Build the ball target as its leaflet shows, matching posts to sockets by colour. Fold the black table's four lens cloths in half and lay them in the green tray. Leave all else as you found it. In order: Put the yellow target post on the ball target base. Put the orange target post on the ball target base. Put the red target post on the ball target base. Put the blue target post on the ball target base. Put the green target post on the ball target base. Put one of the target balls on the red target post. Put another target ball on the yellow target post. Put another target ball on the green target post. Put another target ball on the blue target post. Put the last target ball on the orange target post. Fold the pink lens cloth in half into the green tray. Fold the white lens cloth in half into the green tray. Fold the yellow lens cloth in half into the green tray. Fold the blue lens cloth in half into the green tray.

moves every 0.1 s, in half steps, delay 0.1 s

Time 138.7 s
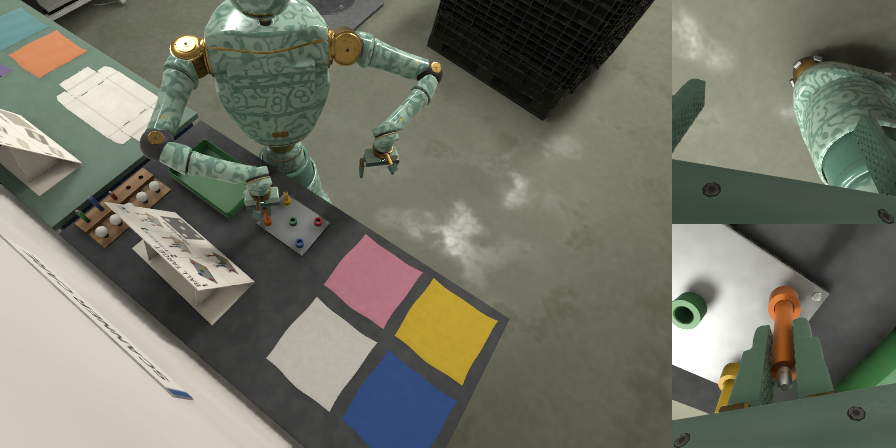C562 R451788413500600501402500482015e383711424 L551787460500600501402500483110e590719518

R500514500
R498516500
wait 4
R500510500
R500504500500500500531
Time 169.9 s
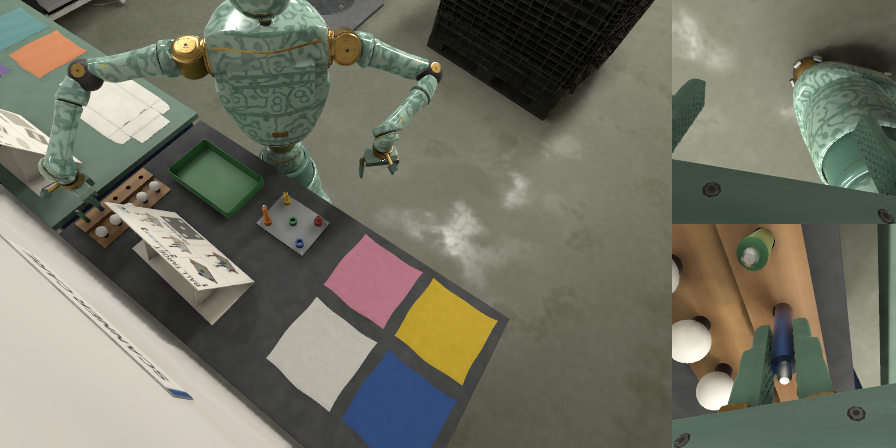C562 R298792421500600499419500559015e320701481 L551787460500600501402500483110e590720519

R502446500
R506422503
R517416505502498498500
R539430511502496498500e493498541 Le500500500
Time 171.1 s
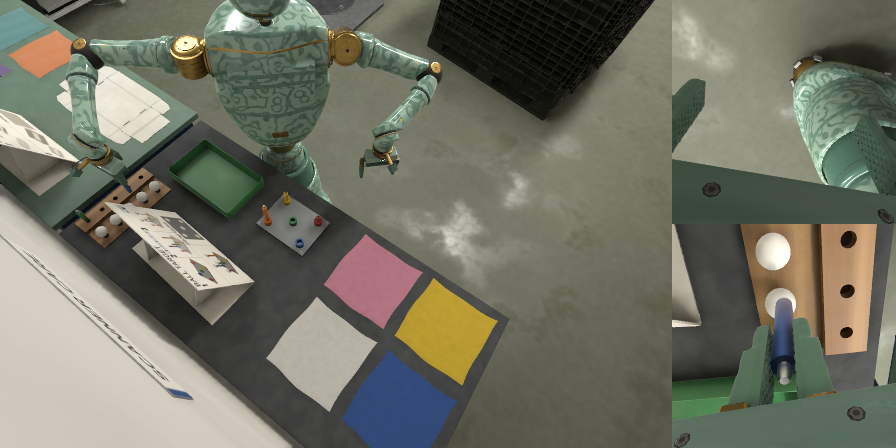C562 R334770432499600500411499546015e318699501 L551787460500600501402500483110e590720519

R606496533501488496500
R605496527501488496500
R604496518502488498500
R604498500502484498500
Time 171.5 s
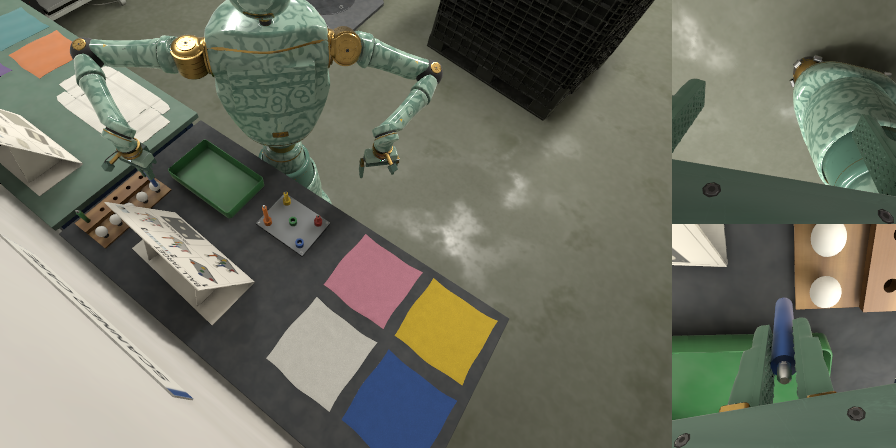C562 R355769438500600499408500539015e318698496 L551787460500600501402500483110e590720519

R602498484502482498500
R600500473500482498500
R600498465500482500500
R600498461500482500500e541506383
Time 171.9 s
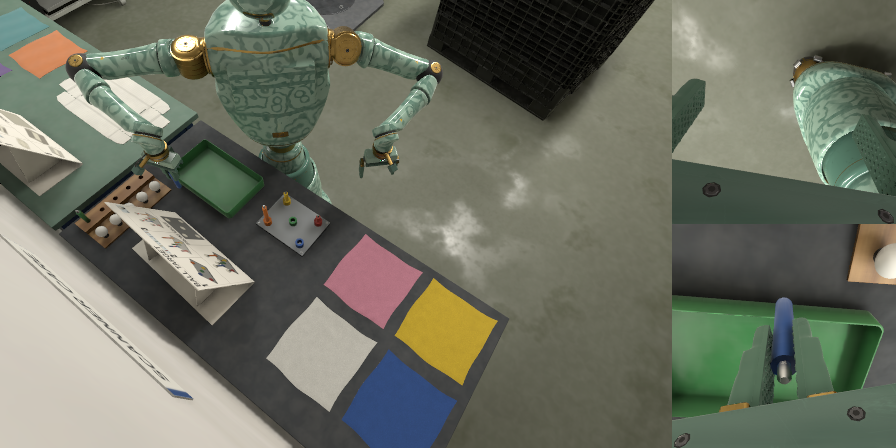C562 R376769434500600500404500527015e322700474 L551787460500600501402500483110e590720518

R601498459500482498500
R597498456498482500500
R597498456498482500500
R595498454498482498500
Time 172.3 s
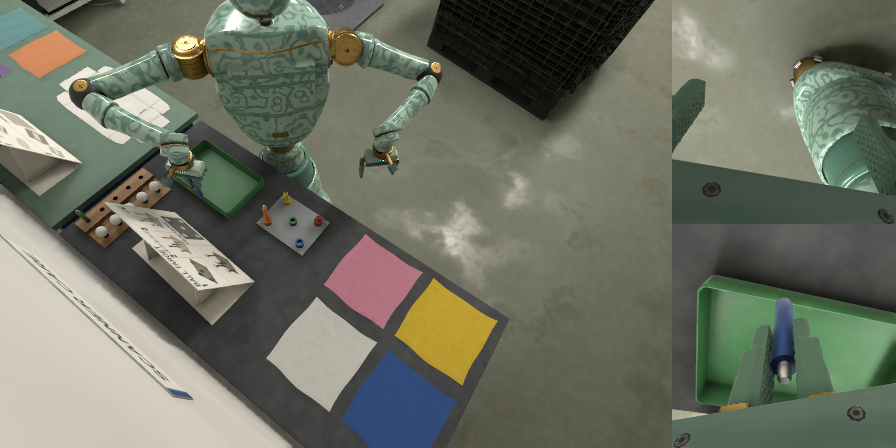C562 R395769426499600501401499516015e331701456 L551787460500600501402500483110e590720518

R596498452500484498500
R592500449500488498500
R591500445498490500500
R591500443498490500500
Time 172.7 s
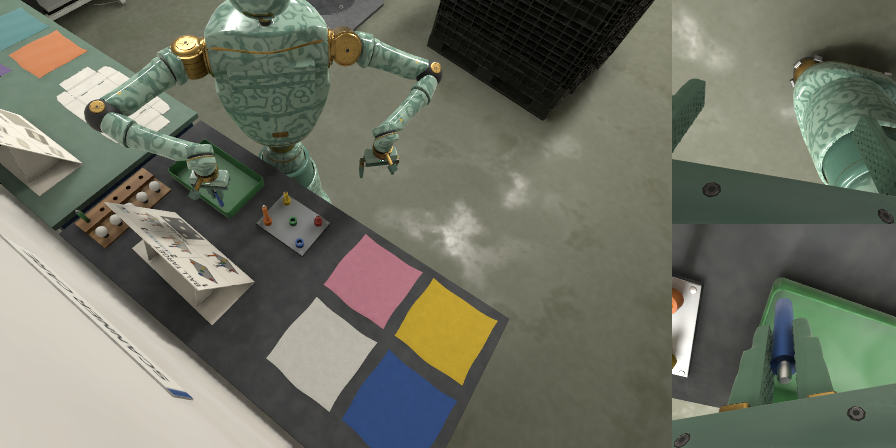C562 R415769416499600501400499505015e348701438 L551787460500600501402500483110e590720518

R592498441498490498500
R590498441498490498500
R589500443498490498500
R593500447498490500500
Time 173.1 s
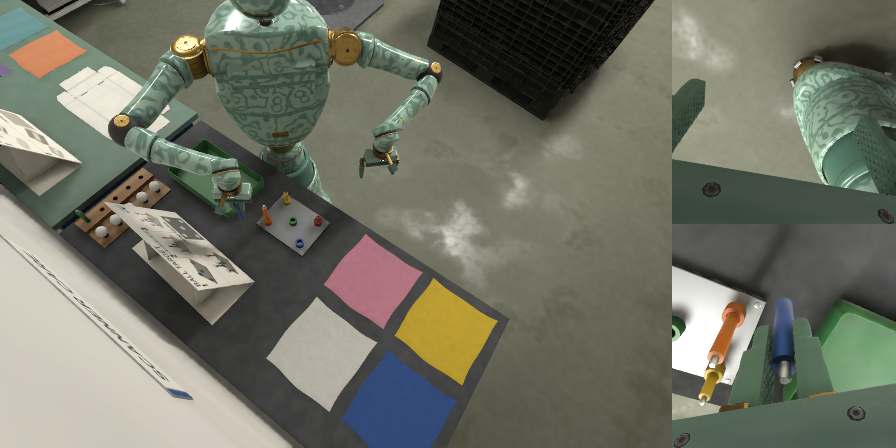C562 R434769404499600501400500497015e367702427 L551787460500600501402500483110e590720518

R595502456498490500500
R599502467498490500500
R601504477498492498500
R604504484496492497500
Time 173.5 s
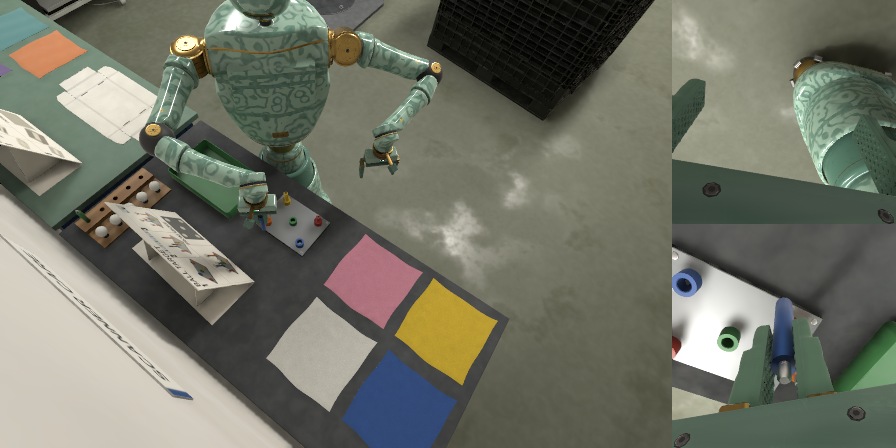C562 R457769394499600501401499489015e395705422 L551787460500600501402500483110e590720518

R602504486496490497500
R592508488498492498500
R575516491498494500500
R544526494498496500500
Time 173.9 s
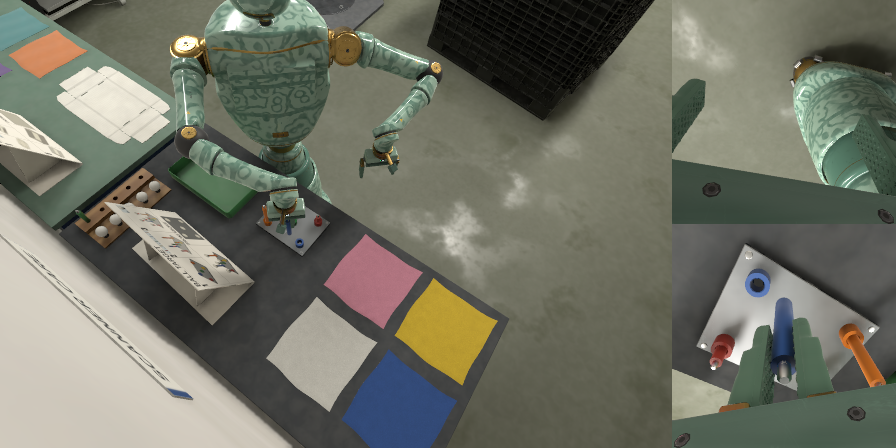C562 R476770392500600501401500484015e411707424 L551787460500600501402500483110e590720518

R515532497
R498524498
hold
hold
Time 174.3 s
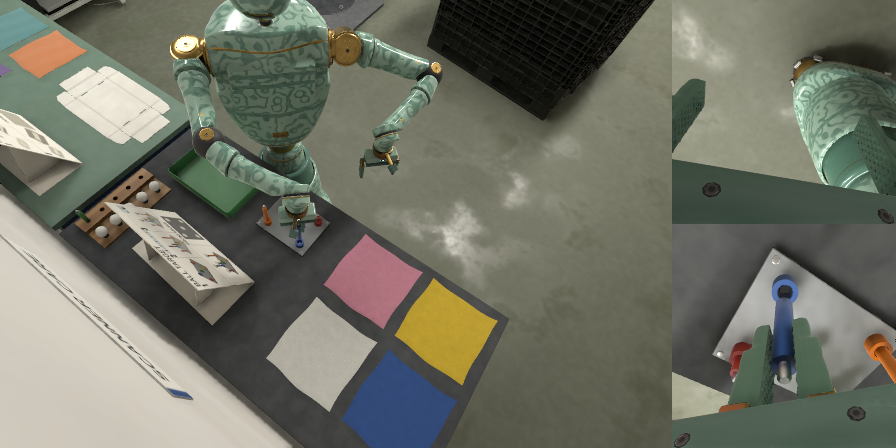C562 R481776391500600500402500482015e419710426 L551787460500600501402500483110e590720519

hold
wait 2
R498498500
hold
hold
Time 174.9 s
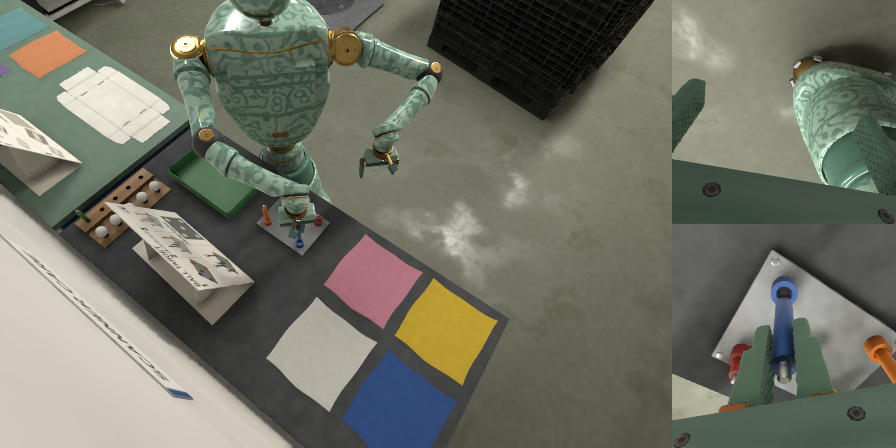C562 R481776391500600500402500482015e419710426 L551787460500600501402500483110e590720519

hold
R498510502
R498520502
R500526502
R500526502498500498500
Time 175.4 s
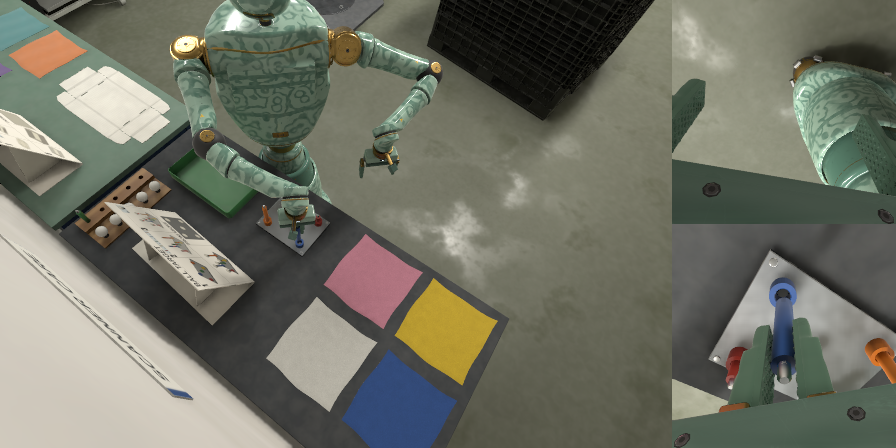C562 R481779391500600500402500482015e419712426 L551787460500600501402500483110e590720519

R499522504
R498516502
R500508500
hold
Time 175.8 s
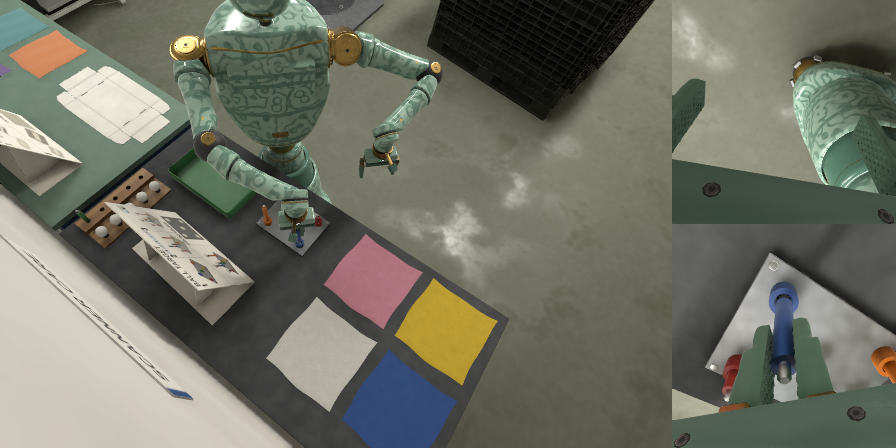C562 R481783392501600500402501482015e419715427 L551787460500600501402500483110e590720519

R500500502
hold
hold
R500500502
R500502502502500502500
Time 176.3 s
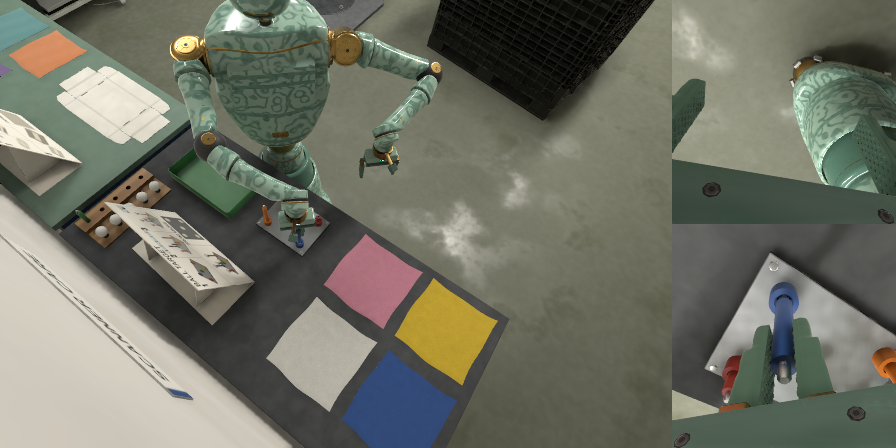C562 R481784392501600500402500482015e419715427 L551787460500600501402500483110e590720519

R500506502
R500506502
R500506500
R498506500
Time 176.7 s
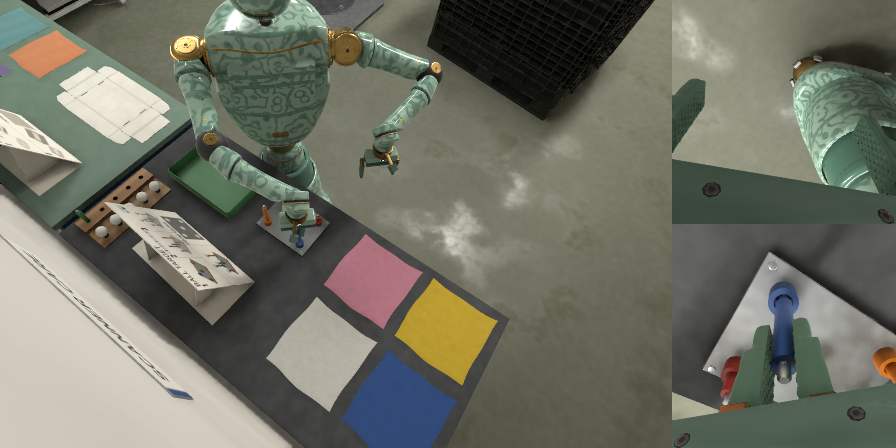C562 R481785392499600501402500482015e420716428 L551787460500600501402500483110e590720519

R500508500
R500508500
R500508502
R500508502
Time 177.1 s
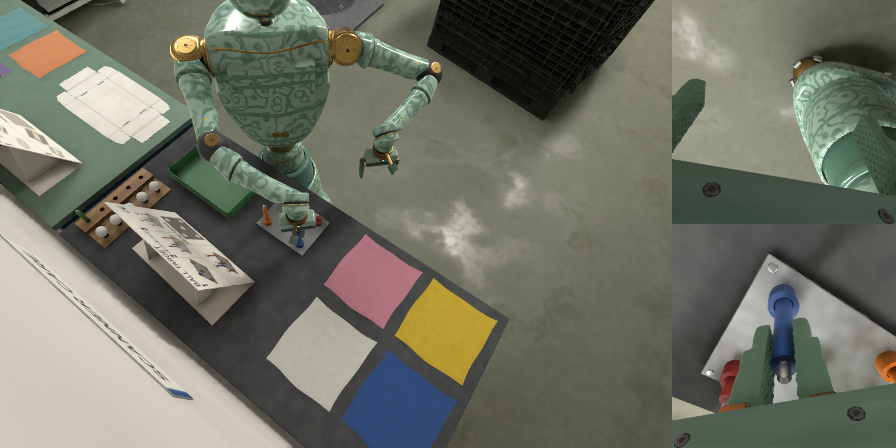C562 R481787392500600501402500483015e421716428 L551787460500600501402500483110e590720519

R500510500
R500510500
R500510502
R500508502
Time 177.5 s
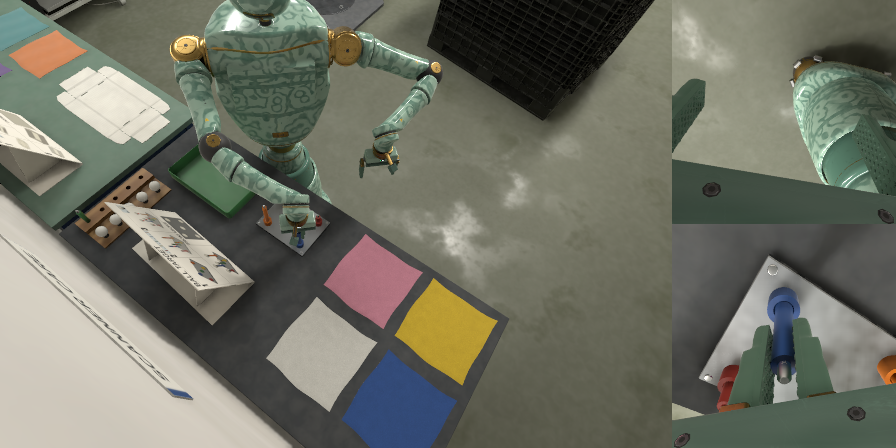C562 R481789392499600501402500482015e421718429 L551787460500600501402500483110e590720519

R498508502
R498508500
R498506500
hold
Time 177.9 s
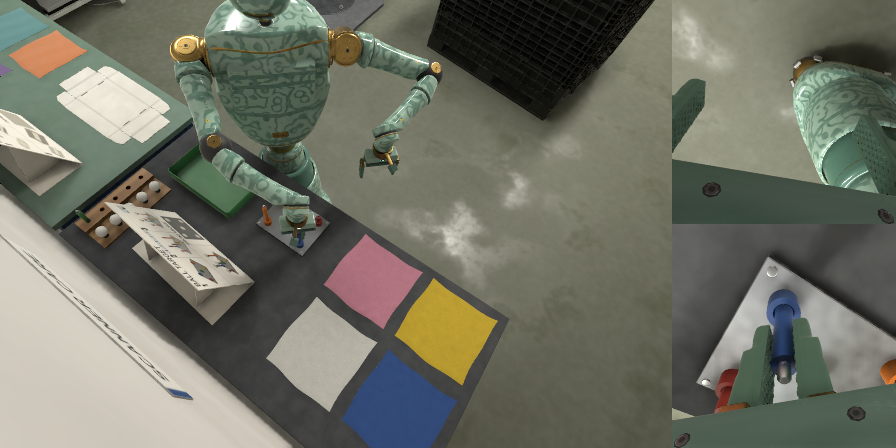C562 R481791392500600501402500482015e422719429 L551787460500600501402500483110e590720519

hold
R500506500
R500512500
R500514502
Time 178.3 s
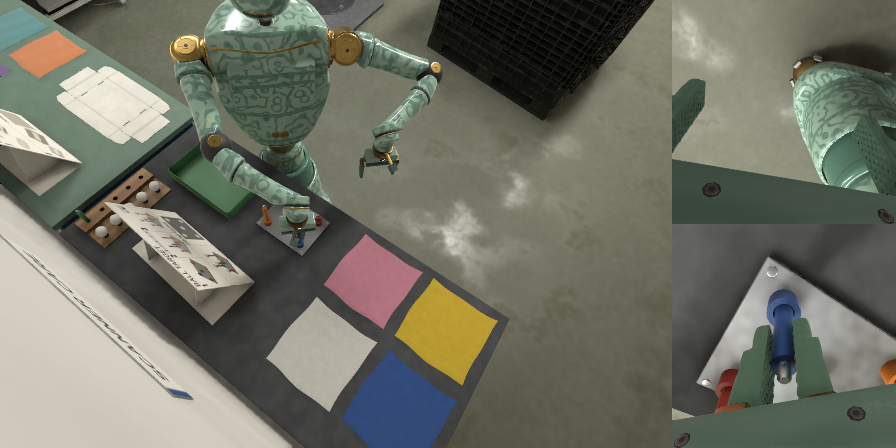C562 R481791392499600501402499482015e422719429 L551787460500600501402500483110e590720519

R498516502
hold
R498518500
hold
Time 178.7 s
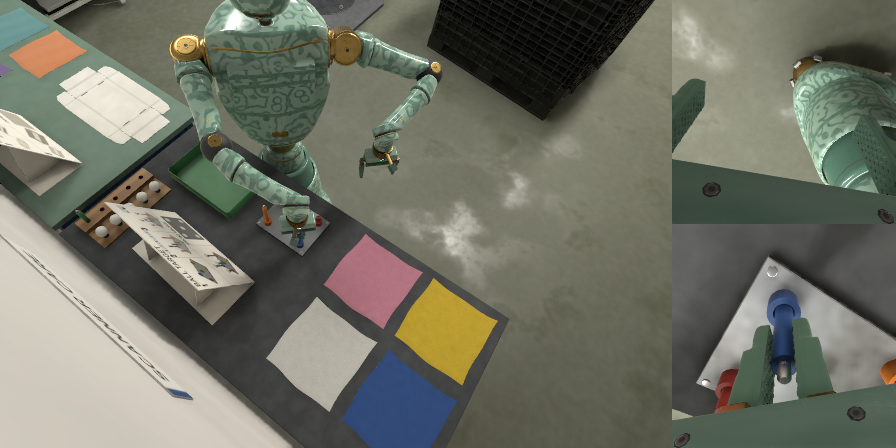C562 R481791392500600500402500482015e422719429 L551787460500600501402500483110e590720518

hold
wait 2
R498510502
R498504502500500500531
R498502500
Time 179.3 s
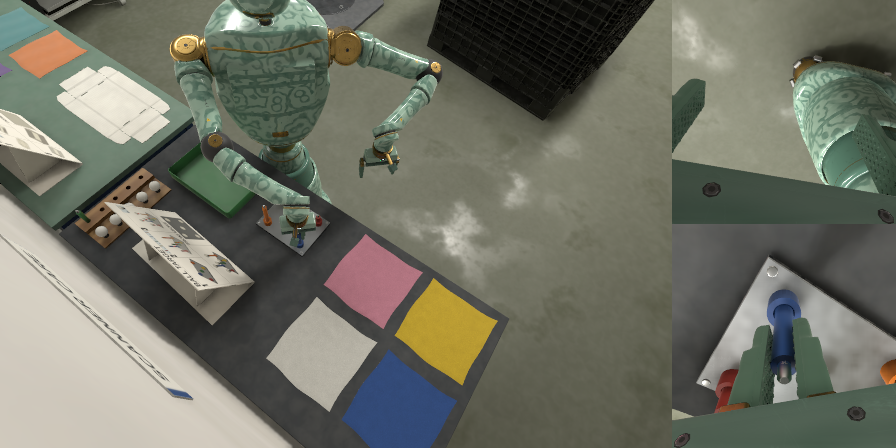C562 R481791392500600500402500482015e422719429 L551787460500600501402500483110e590720519

hold
hold
R500498502
hold
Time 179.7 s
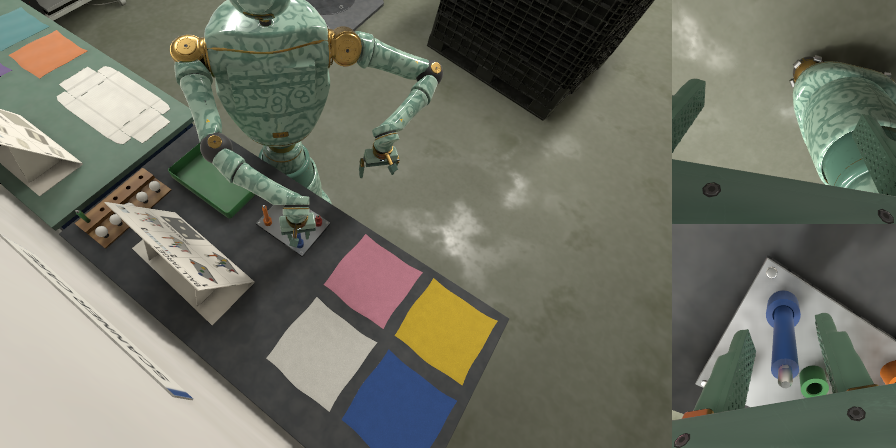C562 R481791392499600500402499482046e422719429 L551787460500600501402500483110e590720519

hold
R500472500
R500446500
R493424503
R484418507
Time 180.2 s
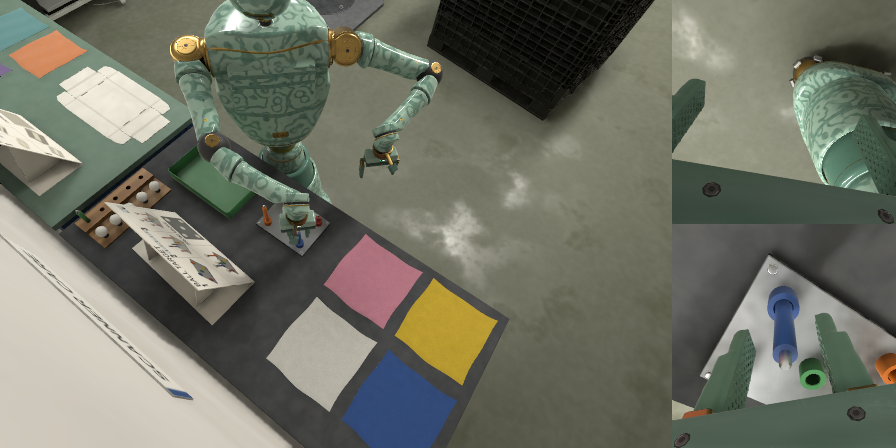C562 R481786392500600500402500482046e420716428 L551787460500600501402500483110e590720519

R465432516500504500500
R443456526502506500500
R420480537502508500500
R407492542502510500500
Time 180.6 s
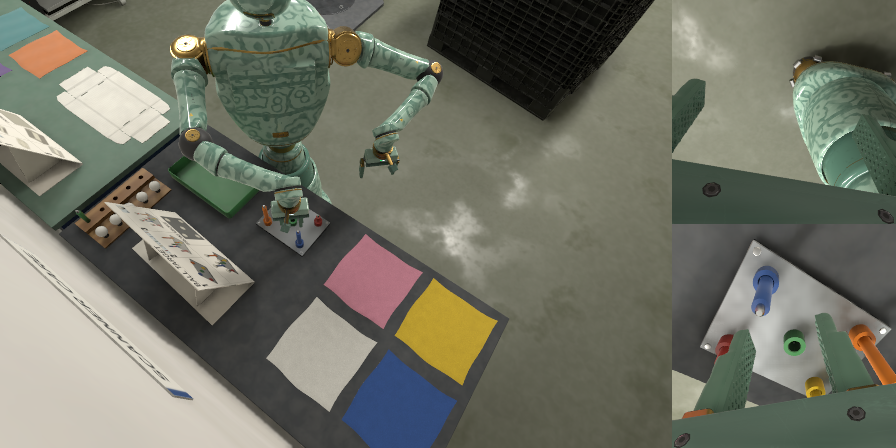C562 R472771396500600500401500485046e403707423 L551787460500600501402500483110e590720519

R401500545502510500500
R401500545502510500500
R401500545502510500500
R401500545502510500500
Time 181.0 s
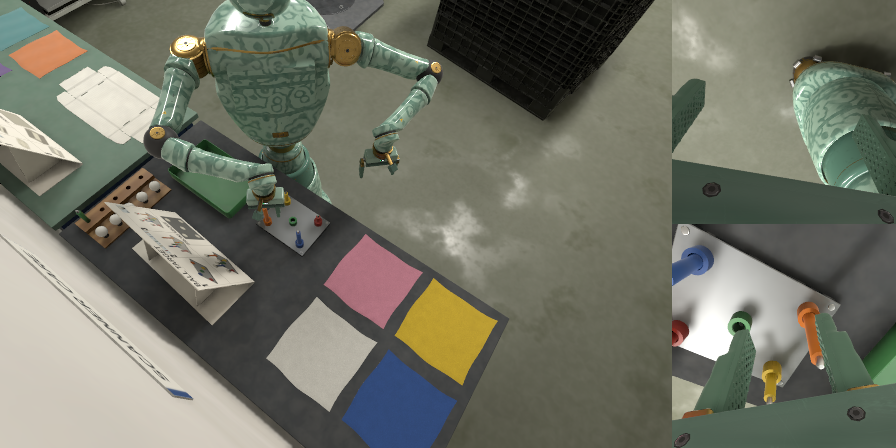C562 R455771403501600499400501491046e385706423 L551787460500600501402500483110e590720519

R400502547504510501500
R400502547504510503500
R401500545502510502500
R403500546502510500500
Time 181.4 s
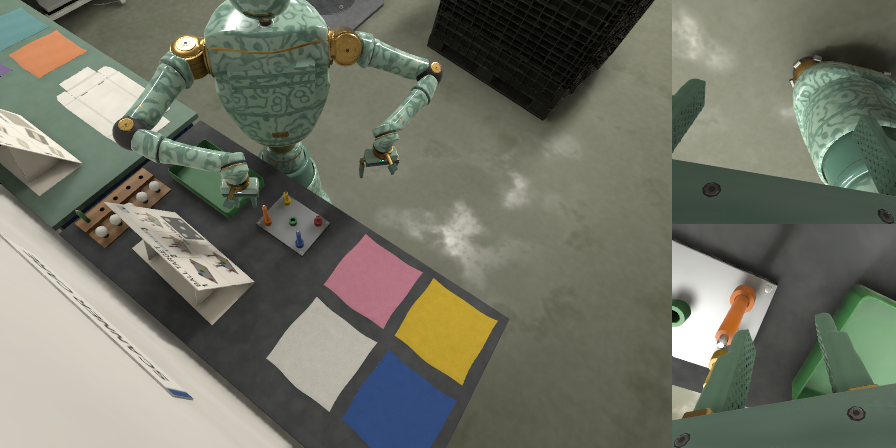C562 R432771414501600499400500499046e359704431 L551787460500600501402500483110e590720519

R401500545502512500500
R401500543502512502500
R401500541502514502500
R400500539502516500500
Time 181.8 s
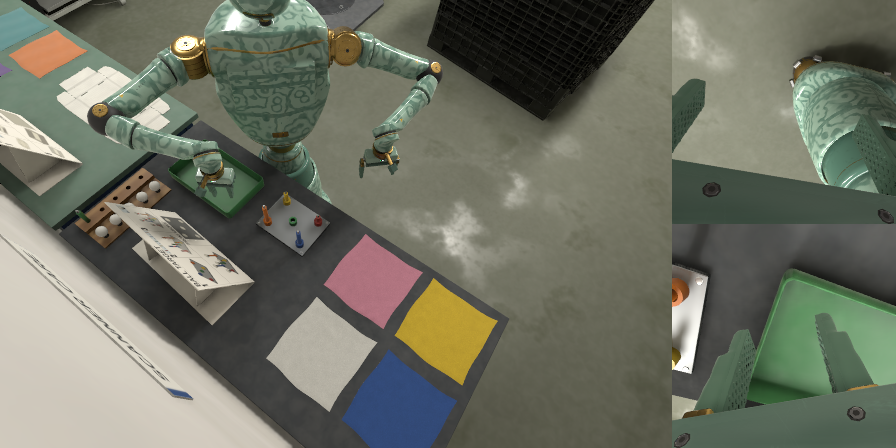C562 R414771422501600499400501506046e345703441 L551787460500600501402500483110e590720519

R398502537502518500500
R398502537502518500500
R398500535500518502500
R398500535500518502500
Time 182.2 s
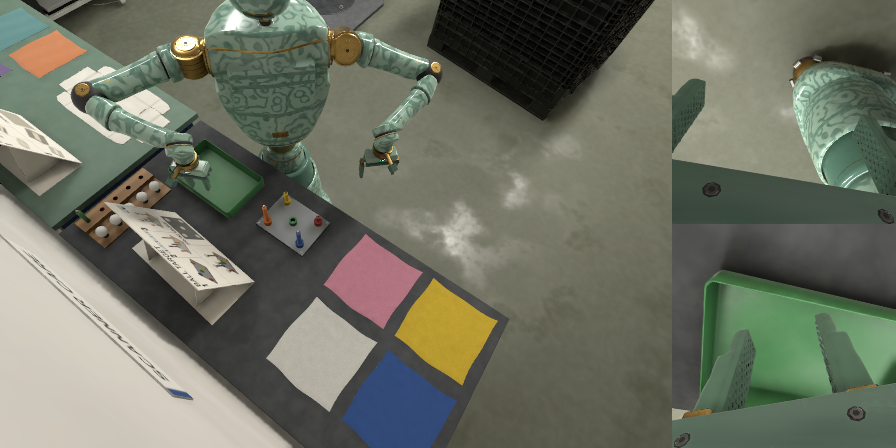C562 R390771430501600499402501520046e326701466 L551787460500600501402500483110e590720519

R399500533502518500500
R399500529502518500500
R399500519500518502500
R400500505500516502500
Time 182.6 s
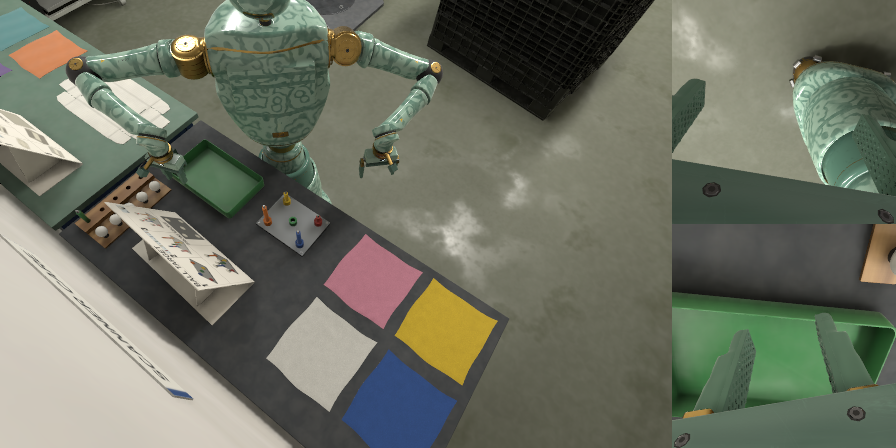C562 R369771436501600499405501532046e319698489 L551787460500600501402500483110e590720519

R401500487502514500500
R401502472502512500500e497502528
R401502464500510502500e497508516
R401500460500508502500
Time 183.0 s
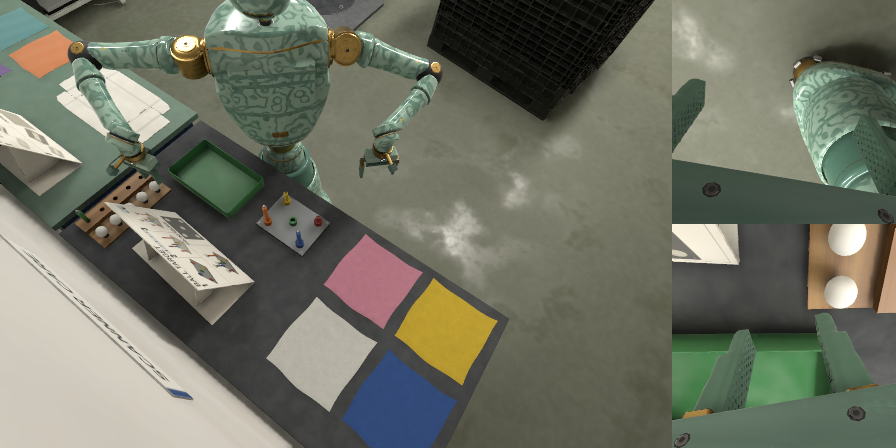C562 R351771434501600500409501540046e318698496 L551787460500600501402500483110e590720519

R401498460500508502500
R401500460500510502500
R402500458498510502500
R402500458498510502500
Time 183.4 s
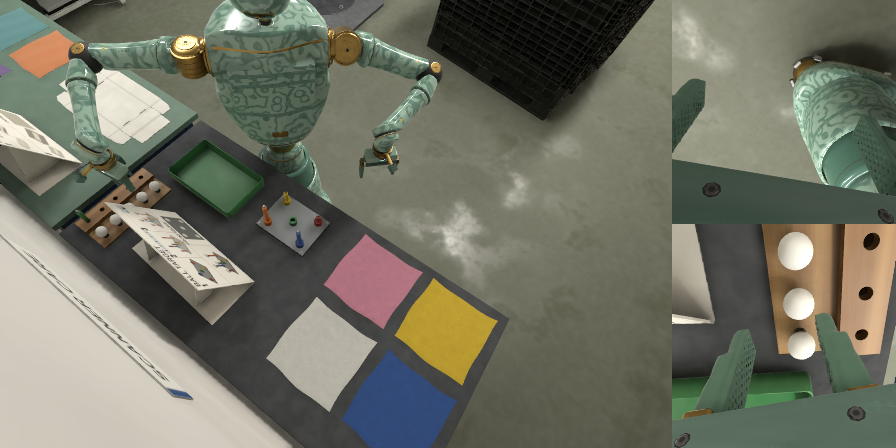C562 R327771425501600500412501547046e318698493 L551787460500600501402500483110e590719519

R402500458500510502500
R402498458500510502500
R402498456500510502500
R404500459499508504500
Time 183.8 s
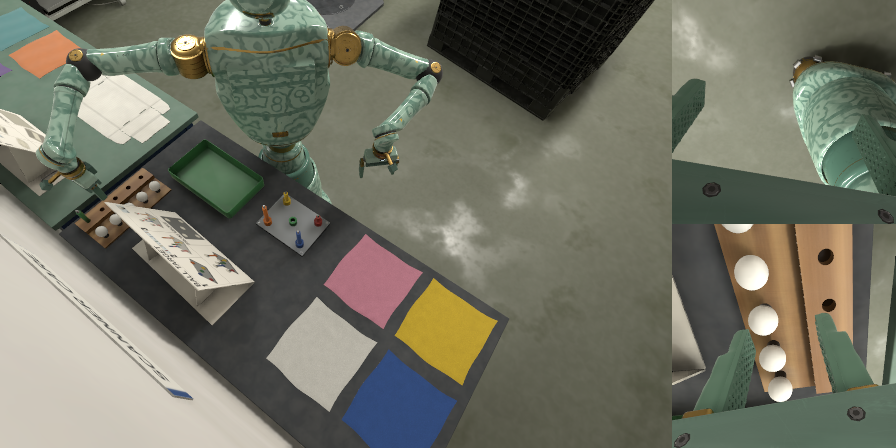C562 R309771417501600500415501553046e319698487 L551787460500600501402500483110e590719519

R415504463499508504500
R430510469499508504500
R459522481
R483532491
